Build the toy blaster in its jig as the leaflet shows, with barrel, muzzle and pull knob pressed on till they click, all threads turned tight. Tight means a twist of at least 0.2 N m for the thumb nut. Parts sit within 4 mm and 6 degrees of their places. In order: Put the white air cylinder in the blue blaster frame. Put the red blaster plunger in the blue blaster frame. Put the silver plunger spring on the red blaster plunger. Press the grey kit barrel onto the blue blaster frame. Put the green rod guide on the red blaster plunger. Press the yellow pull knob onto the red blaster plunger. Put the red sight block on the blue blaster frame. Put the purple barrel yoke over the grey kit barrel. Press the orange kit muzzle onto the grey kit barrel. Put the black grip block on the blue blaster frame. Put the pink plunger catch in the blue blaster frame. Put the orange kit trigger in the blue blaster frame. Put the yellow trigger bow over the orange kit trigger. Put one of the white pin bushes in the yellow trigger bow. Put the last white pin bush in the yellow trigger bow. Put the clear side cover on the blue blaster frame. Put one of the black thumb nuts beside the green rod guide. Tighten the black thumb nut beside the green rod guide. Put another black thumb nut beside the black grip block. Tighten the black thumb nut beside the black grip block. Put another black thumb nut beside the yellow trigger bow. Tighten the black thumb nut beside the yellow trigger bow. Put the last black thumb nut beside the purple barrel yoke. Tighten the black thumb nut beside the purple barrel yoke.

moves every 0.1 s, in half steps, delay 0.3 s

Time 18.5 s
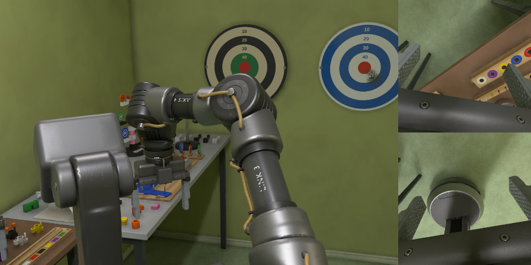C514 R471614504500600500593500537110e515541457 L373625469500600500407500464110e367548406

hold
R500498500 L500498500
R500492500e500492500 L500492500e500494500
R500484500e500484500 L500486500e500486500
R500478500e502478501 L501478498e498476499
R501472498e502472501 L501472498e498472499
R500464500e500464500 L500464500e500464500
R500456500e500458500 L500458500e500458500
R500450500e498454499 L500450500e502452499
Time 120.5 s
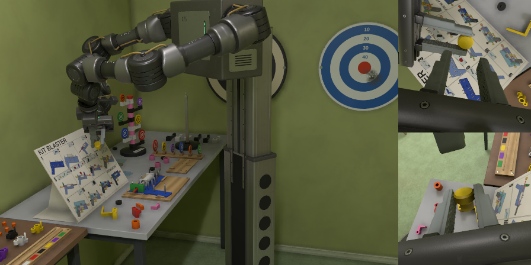C514 R403616656508559420400502491024e386536761 L402601648494584554509554416035e459537583

R574596552559518493500e502542413 L555534395464500495500e520464454
R574594552560520495500e510552399 L561536389461500497500e520464456
R574592554559522497500e520556374 L564536388459500496500e520472460
R568586550554522500500e528552366 L559534395461500497500e516472467
R561578546549518503500 L553530403464500495500e511468476
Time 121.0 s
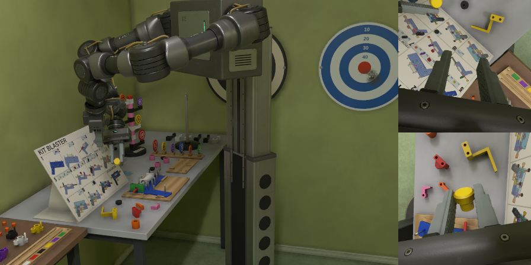C514 R421640669505590456401510509024e386544740 L413608629496595532510532406035e464528571

R546558535539514502500 L542522425472500496500
R532538524527510502500 L528514450482500497500
R518522516515506500500 L514508473490500499500
R508508507506502500500
R501502502 L502500501
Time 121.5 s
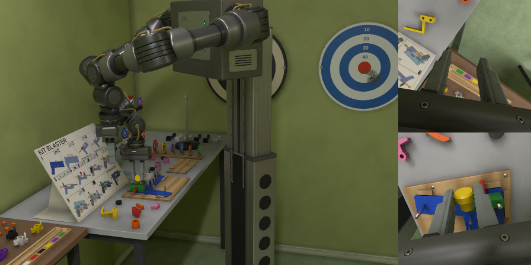C514 R435658679501600493404502526024e392555717 L425615606499600504510504401035e467523565

hold
R500500500
R495502496
R485508493
R469516484
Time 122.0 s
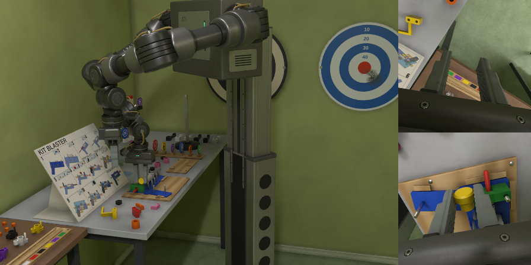C514 R437661681500600500404500529024e395557713 L427616603499600500510500401035e467523564

R451526475
R447536474
R462544480e511512491
R483542493e513516491
R496530501499500502500
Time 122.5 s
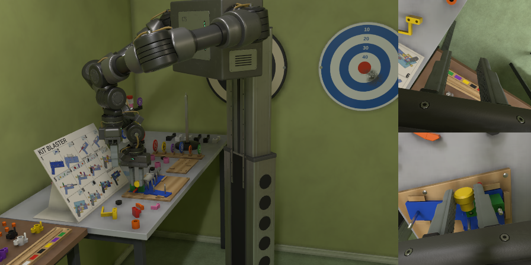C514 R432664678500600500404500529024e395557713 L427616603499600500510500401035e467523564

R501516509
R505506512
R504500514
R504498516e499506518
R505498512e500508519
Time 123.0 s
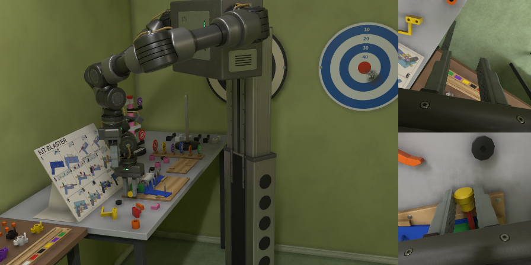C514 R427673677500600500404500529024e397561713 L427616603499600500510500401035e467523564

hold
hold
hold
R503500505
R505500512502500499500
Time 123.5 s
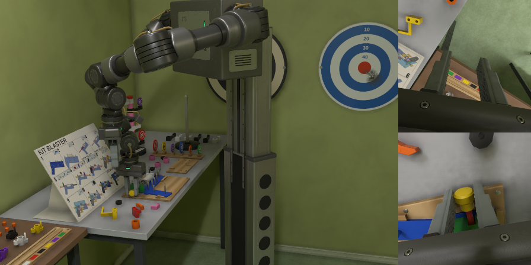C514 R428673679500600500404500529024e397562716 L427616603499600500510500401035e467523564

R505500518505500497500
R508500523507500498500
R508502530507500498500
R511502533507500498500
R511502533 L501498504498500499500
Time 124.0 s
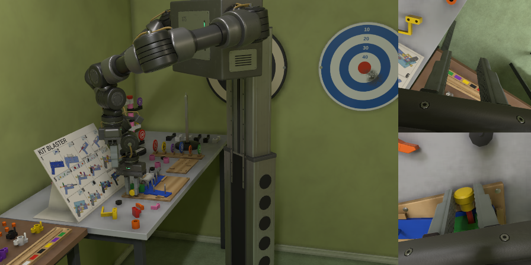C514 R428672680500600501404500529024e397562716 L427616603499600500511500401035e467523564

hold
R509504532 L500496506
hold
hold
R509506524
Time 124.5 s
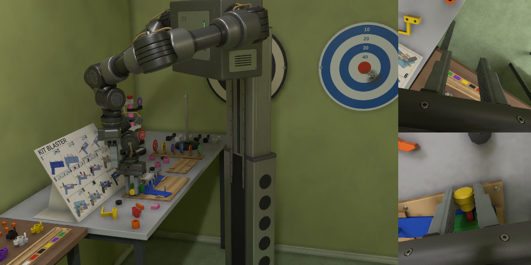C514 R428672680500600500405500530024e397561717 L427616602500600500511500401035e467523564

R507506517507500498500 L503496505
R504504507504500499500
R501502498500500500500 L503498503
R499502491
R496500486498500499500
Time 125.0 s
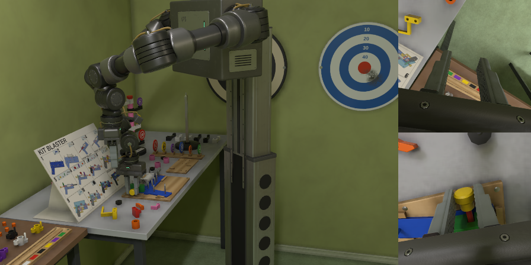C514 R428672680500600501405500530024e397562716 L427616603500600500510500401035e467523565

R496500486 L501500498
R499500491
hold
hold
R500498500
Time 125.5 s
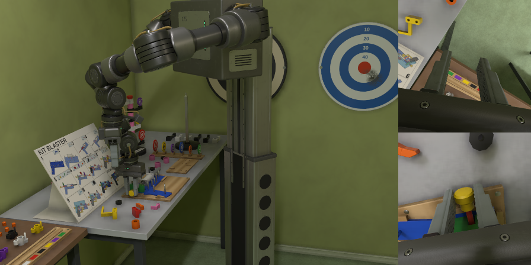C514 R427673679500600501404500530024e398562715 L427616603500600499510499401035e467523564

R502498507498500501510
R502500507498500501508
L499500502
R501500502
R501498502 L500500500
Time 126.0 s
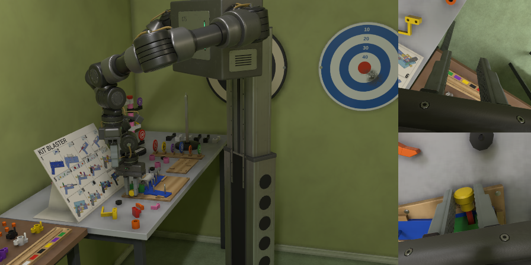C514 R427672679500600500404500529024e397562716 L427616603500600499510499401035e467523564

R500490500e494490494 L502500486
R500476500 L503500470
R501456498 L504500439
R500444500 L506500412
R501450498 L506500399502500501500
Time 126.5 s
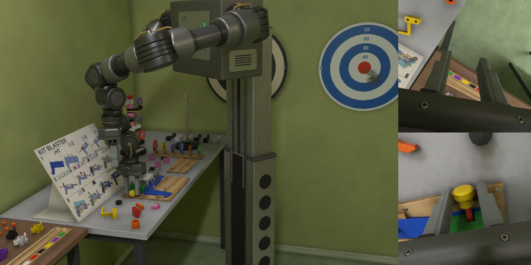C514 R427671680500600500404500529032e396560716 L427616601500600499511499401035e468523563

R501464498502502501517 L505500401e540486458
R504484487502508499500 L506500426e527488473
R506494468501516498500 L504500453e513492485
R512498441500532500500 L500500479
R516498413500548500500e529516432
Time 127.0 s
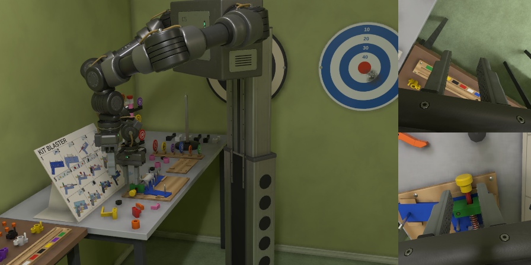C514 R428660679499600500405499530044e393555716 L429616579500600500510500401035e478521553

R522496386500560500500e543516413 L500498500500500500500
R525498376500566500500e553518408
R527500377500564500500e561520410
R521506389499558502500e566526426 L500500500
R515524431499538502500e557536459
